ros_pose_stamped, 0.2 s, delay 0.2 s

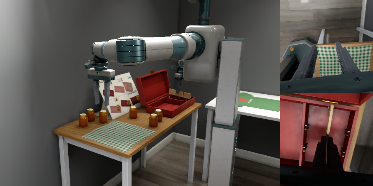R 363 -629 105, 8 -1 -100, -13 -99 0, 4. L 427 450 300, 0 0 -100, 100 -4 0, 46. Base. Camera -277 1526 700, 41 -87 -26, -91 -42 1
right_pose: {position: {x: 0.3628, y: -0.6291, z: 0.1047}, orientation: {x: 0.997, y: -0.066, z: 0.043, w: 0.003}}
right_gripper: {position: 0.0039}
left_pose: {position: {x: 0.4270, y: 0.4500, z: 0.3002}, orientation: {x: -0.721, y: -0.693, z: 0.001, w: 0.002}}
left_gripper: {position: 0.0460}
base: {forward: 0.0000, left: 0.0000, turn_left: 0.000}

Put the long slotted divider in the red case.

right_pose: {position: {x: 0.3596, y: -0.6287, z: 0.0944}, orientation: {x: 0.997, y: -0.066, z: 0.039, w: 0.004}}
right_gripper: {position: 0.0000}
left_pose: {position: {x: 0.4277, y: 0.4500, z: 0.3001}, orientation: {x: -0.721, y: -0.693, z: 0.001, w: 0.002}}
base: {forward: 0.0001, left: 0.0000, turn_left: 0.000}
